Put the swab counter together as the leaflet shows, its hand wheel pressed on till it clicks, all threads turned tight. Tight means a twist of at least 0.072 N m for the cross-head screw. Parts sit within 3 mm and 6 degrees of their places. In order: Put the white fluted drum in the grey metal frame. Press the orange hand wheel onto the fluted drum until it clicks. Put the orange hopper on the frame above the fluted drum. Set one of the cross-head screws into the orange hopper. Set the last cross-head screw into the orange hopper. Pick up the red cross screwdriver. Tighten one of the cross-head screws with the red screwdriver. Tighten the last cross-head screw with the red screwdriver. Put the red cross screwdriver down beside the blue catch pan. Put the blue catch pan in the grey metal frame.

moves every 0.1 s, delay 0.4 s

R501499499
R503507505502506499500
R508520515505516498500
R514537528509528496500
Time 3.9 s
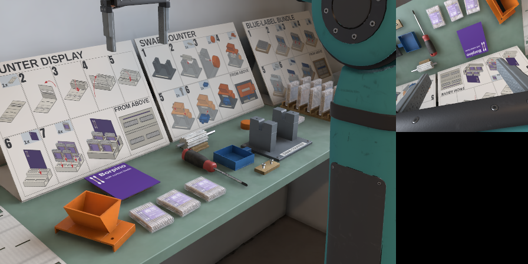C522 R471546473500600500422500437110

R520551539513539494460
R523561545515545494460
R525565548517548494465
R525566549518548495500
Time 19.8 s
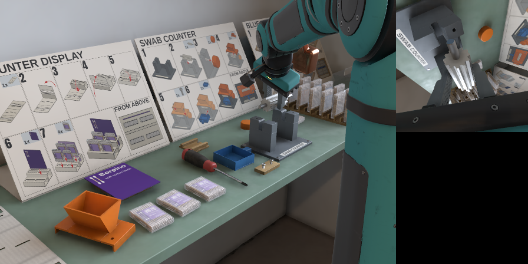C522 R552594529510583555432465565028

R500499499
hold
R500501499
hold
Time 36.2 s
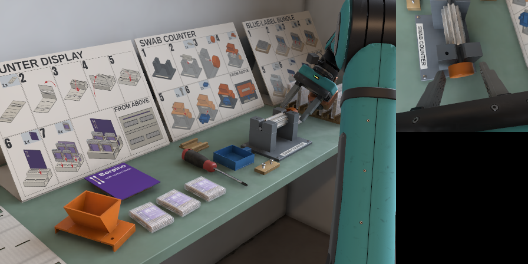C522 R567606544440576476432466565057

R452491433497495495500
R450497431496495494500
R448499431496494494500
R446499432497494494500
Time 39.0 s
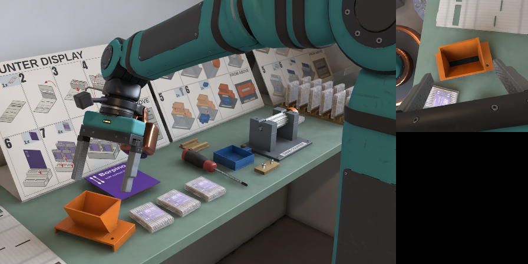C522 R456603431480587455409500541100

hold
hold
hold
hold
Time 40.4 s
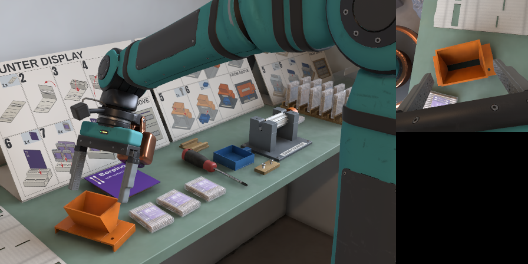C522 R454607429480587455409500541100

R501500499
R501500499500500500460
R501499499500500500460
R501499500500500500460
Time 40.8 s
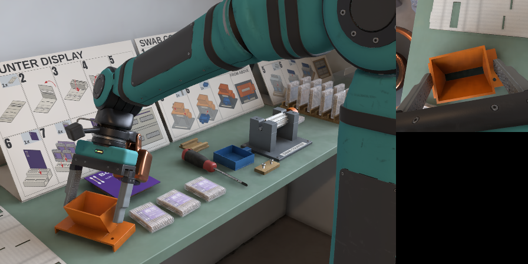C522 R453614425480587455409500541100

R501499500500500500460
R501499500500500501490
R500499499500500501490
R500499499500500500490
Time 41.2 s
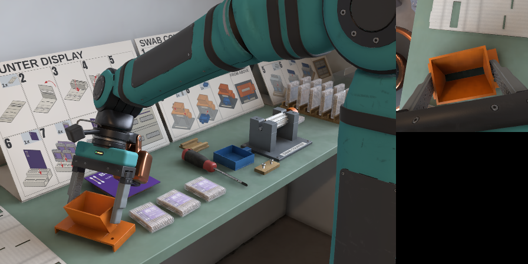C522 R453614425480587455409500541081

hold
hold
hold
hold
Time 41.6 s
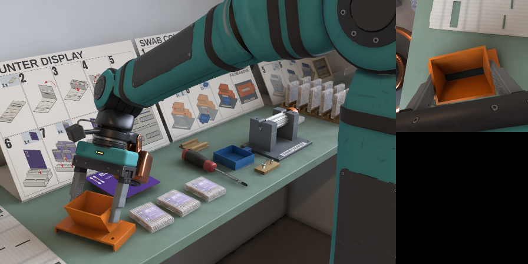C522 R453614425479587455409500541080

hold
R501492499
R501483500
R502471501
R505463504500502500500
R518464519500510500500
R534469535500519501500
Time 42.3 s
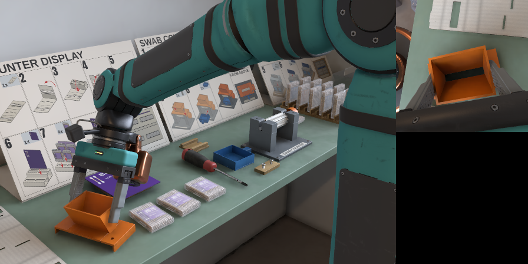C522 R453614425480587455409500541080

R547477549500527501500
R554483556500530500500
R556486559500532499500
R556487559500532499500
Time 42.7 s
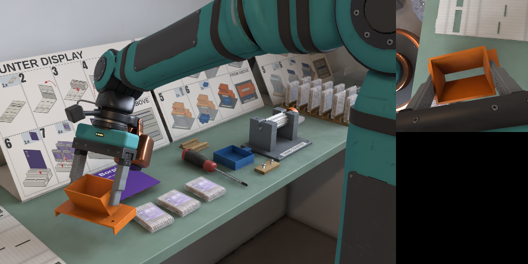C522 R454604427479587455410500544080

R557487560500532499500
R557487560501532499500
R558487560501532499500
R558487560501532500500
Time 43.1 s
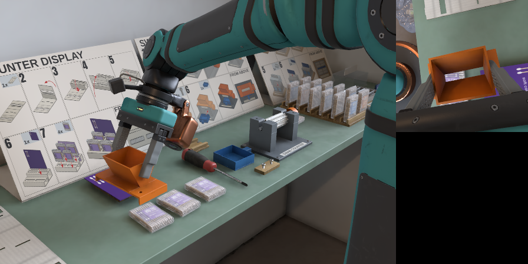C522 R470598444465586464428500569080

R558487561501533500500
R559488561500533500500
R559487561500533499500
R559487561500532499500
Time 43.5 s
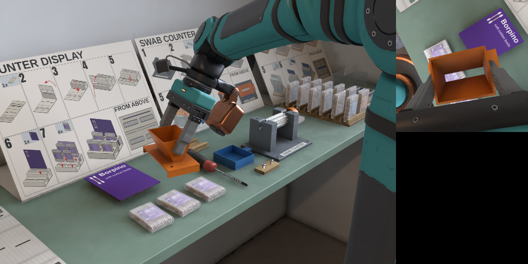C522 R488594464455586478457501590080

R559487561501532499500
R560487560501532499500
R561487560501533499500
R561488560500533499500
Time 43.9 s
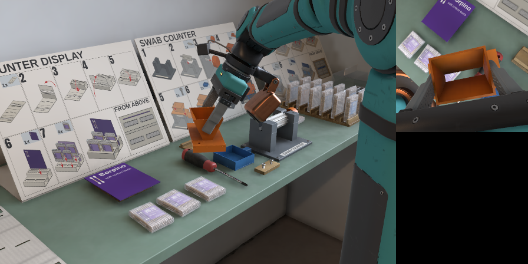C522 R506590484450586495492501600080

R561487561500533500500
R559488559501532500500
R553497553501529499500
R544508543501524499500
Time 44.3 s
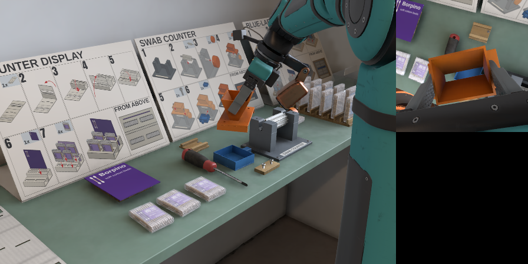C522 R526586504452587513527501596080

R528519527501516499500
R515525514
R505520504
hold
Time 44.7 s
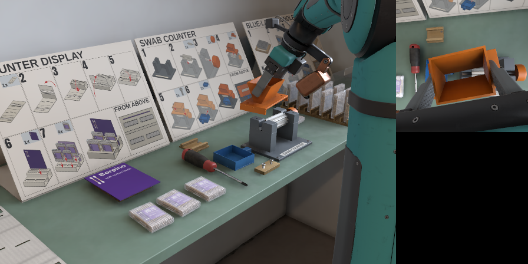C522 R542583521458587527556501583080

R500504499500500500500
hold
hold
hold
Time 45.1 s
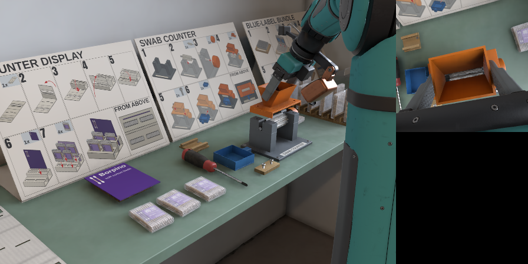C522 R552589530464587534569500572080

R500498499
hold
R499497499
hold
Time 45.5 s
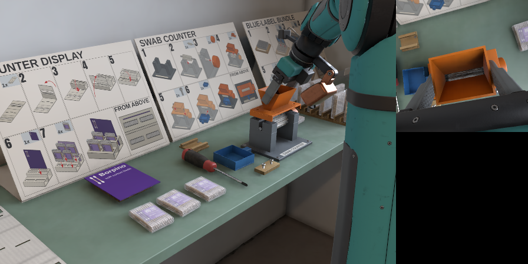C522 R552591530464587534569500572080

hold
R500498498
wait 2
R500502498
R500506498
R500510498
R500510499
R500510499
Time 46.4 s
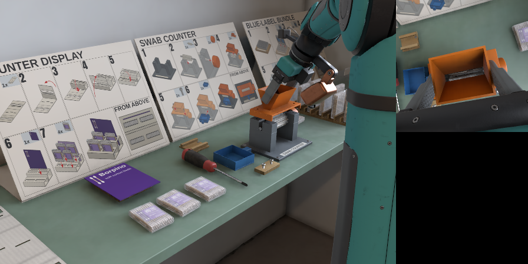C522 R552591530464587534569500572080

R500509498
R500506498
hold
hold
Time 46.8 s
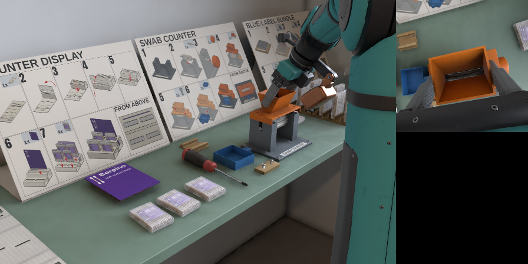C522 R552593530464587534569500572080

R500500499500500500520
hold
hold
hold
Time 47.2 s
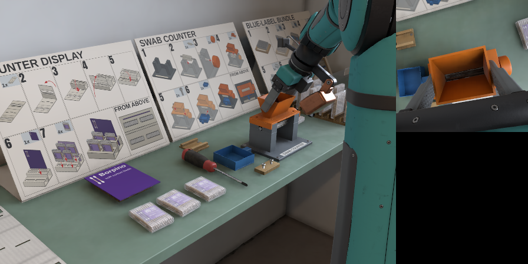C522 R552596530464587534570500572080

hold
hold
R502492496
R505484493
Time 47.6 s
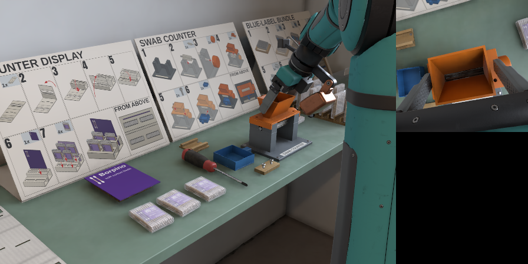C522 R552597530464587534570500572100

R510471488500499500500
R512462485501496498500
R506460485505482493500
R495463487510466487500
R485470492513453482500
R479475495515446480460
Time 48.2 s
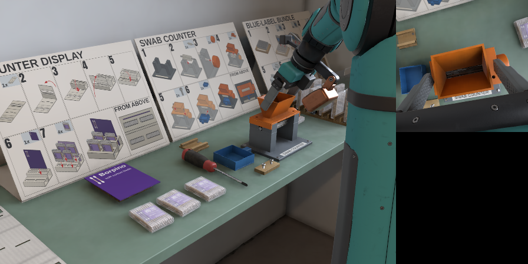C522 R553593529464587534569500572100

R477478496515444480460
R477480496514445482460
R479482496513449484460
R481485495512452486474
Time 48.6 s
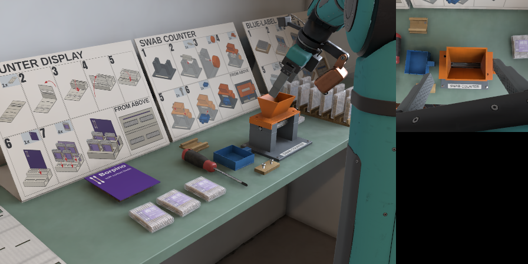C522 R554582525464588532551490585100

R482487491512450486500
R482488486512446486500
R483491480513443486500
R485495476513441487500
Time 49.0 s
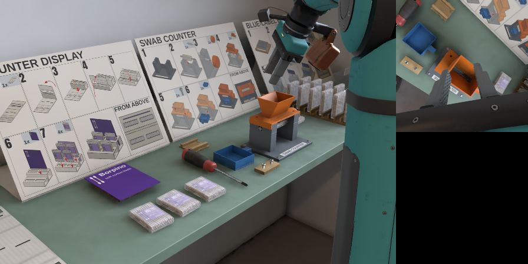C522 R546575524467591524481469593029

R490501474512439488500
R494506474512438489500
R498512477511438490500
R503517479511438491500
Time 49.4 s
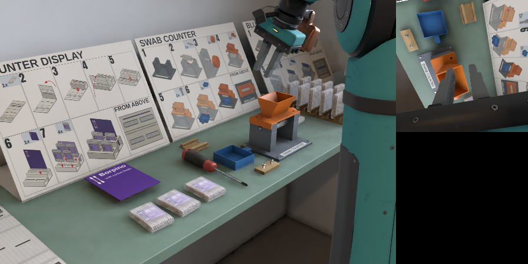C522 R540571520469593518429465561024

R506522482510438492500
R509525484510438493500
R510526485509437494500
R511527485509437494500
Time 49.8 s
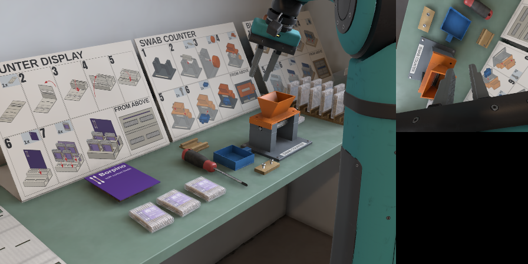C522 R537573512472595510404472496024

R511527485508437495500
R511527485507437497500
R511527485506437498500
R511527486505437499500
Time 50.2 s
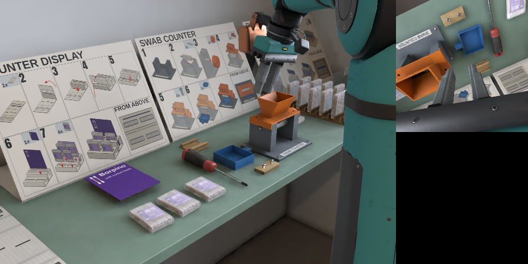C522 R540581507476597503428484432024

R511527486505437499500
R510527486505438499500
R508533486504446499500
R505538487503457500500
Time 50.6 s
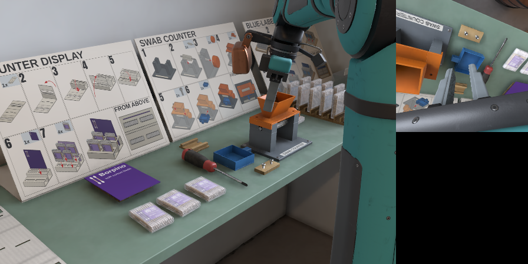C522 R543589504480598497481493402024

R502540490501473500500
R499536493
R498524496
hold
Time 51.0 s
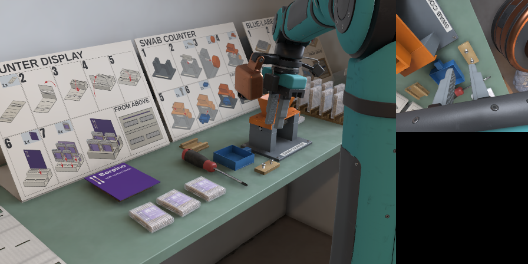C522 R547600499487599490555499417024

hold
hold
R500499498
hold
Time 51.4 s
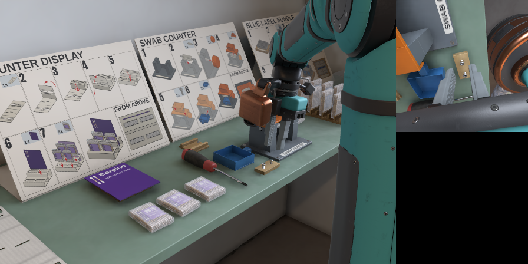C522 R547612497489599488573500432024

hold
R499506498
R498514497
R498519496
R498517497
R499510497
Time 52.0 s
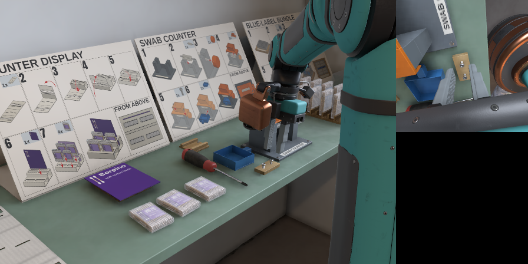C522 R547613496489599488573500432024

R499505498
hold
hold
R500498499501500500476
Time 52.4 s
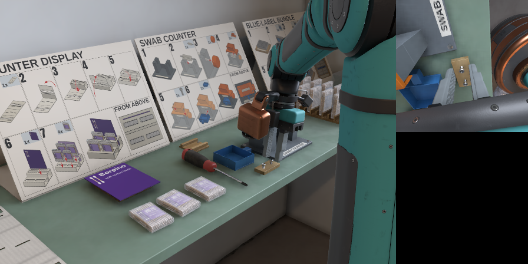C522 R546619496489599488573500432024

hold
hold
hold
R500499499
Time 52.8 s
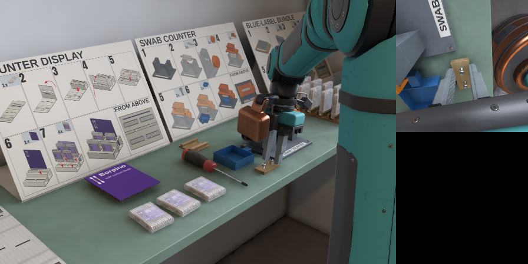C522 R546620495489599488573500432024

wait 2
R500491499
R500482499
R502468499
R507458501
R527456506
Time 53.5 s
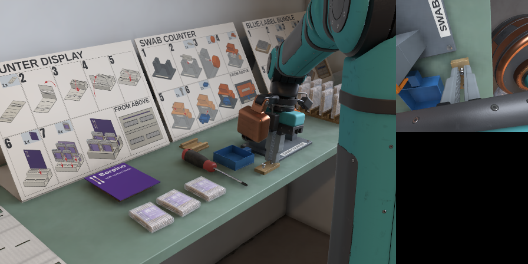C522 R546620495489599489573500432008

R549460514
R563465527
R564467539
R554467553500501499500
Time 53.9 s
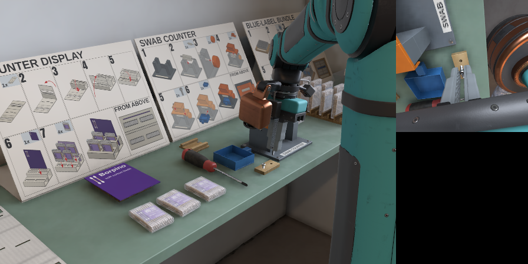C522 R548610496489599489573501432008

R541467563
R521469572
R503473574
R488488562
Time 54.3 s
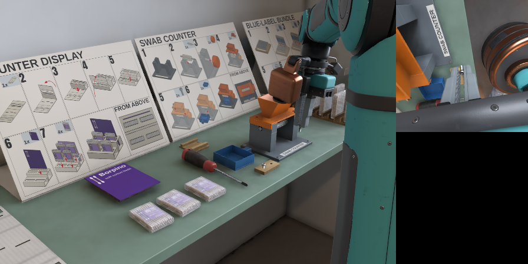C522 R566598505488599489573501432008

R479503544
R478517521
R481523504
R488518496
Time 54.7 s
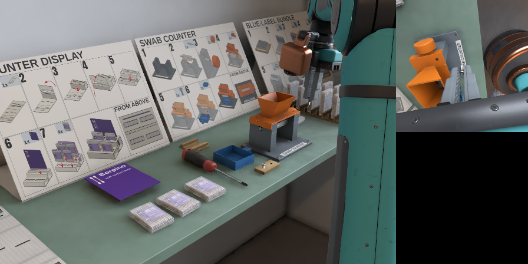C522 R573589528489599488573500431008

hold
hold
R499500499
hold
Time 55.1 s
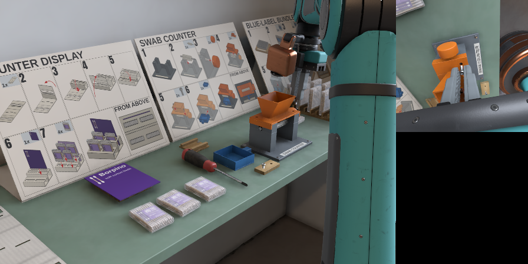C522 R567593536489599489573500431008

hold
hold
R500500498498501497500
R500502498496501494500
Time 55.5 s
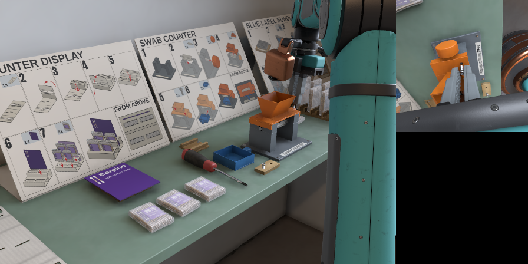C522 R566596535489599489573500431008

R500504499496501494500
R500505499
R500505499
R500505499
hold
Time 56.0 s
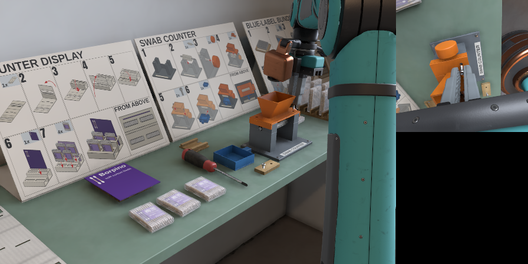C522 R566596535491599487572497431008

hold
hold
hold
R500502498
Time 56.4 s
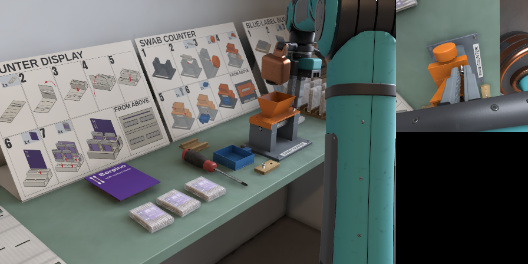C522 R566598535495599485572493431008

R500504498
hold
R500502499500500500512
hold
hold
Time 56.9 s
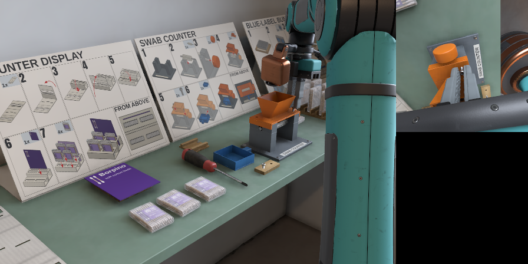C522 R566599535495599485572493431008

hold
hold
hold
R502491500
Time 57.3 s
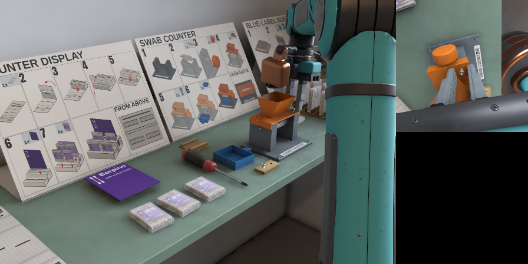C522 R566601535495599485572494431020

R504483502500501500504
R506470505500503499500
R506460505500509498500
R501456496501525494500
R493459484503542491500
R484471471505555489500
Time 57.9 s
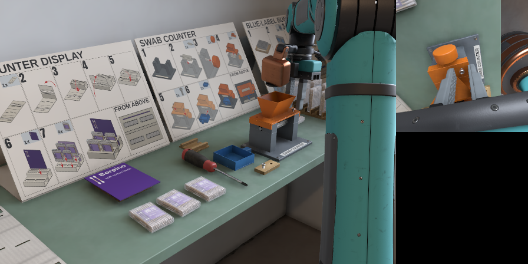C522 R566599535495599485572493430024

R477483461506560489500
R474493456507562490500
R473497453507562491500
R472498452508563492500
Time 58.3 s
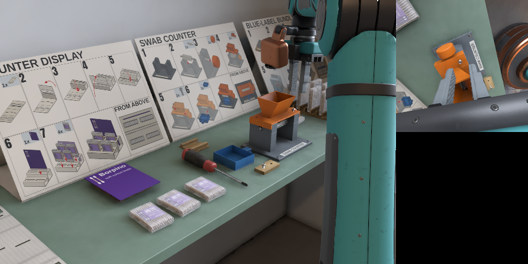C522 R567587535497599487554491416024

R473498452509562493500
R474498456509557495500
R477499459509552496500
R478504462510552498500
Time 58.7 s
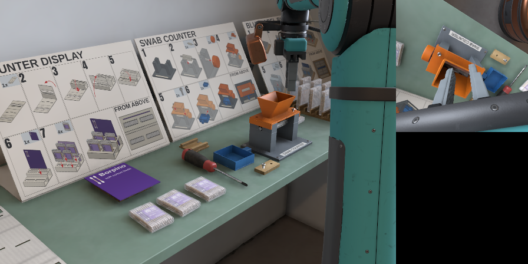C522 R559583522502600494488495401024

R478509463511555498500
R479518464512559500500
R480526467513561501500
R483536471515561503500
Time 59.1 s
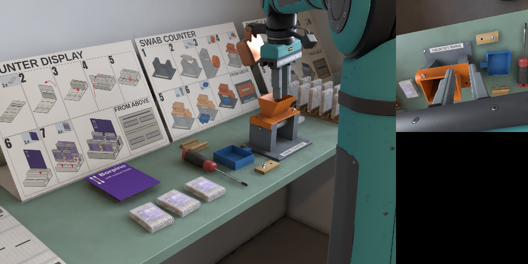C522 R551583508508600501429506429024

R485543475516561504500
R487547478516559505500
R489549481515555505500
R494544488510540503500
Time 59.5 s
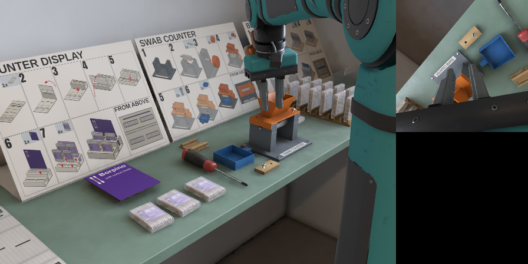C522 R544588497512599507402513487024

R499537494506523502500
R501525499
hold
R501503499
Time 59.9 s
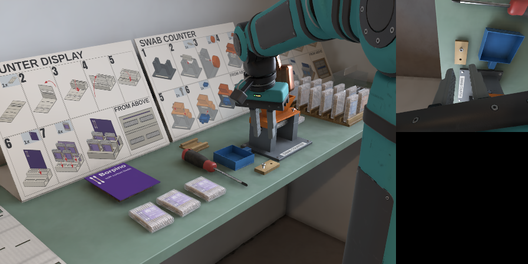C522 R540603490515598516415505552024

hold
hold
R501507501
R503515502
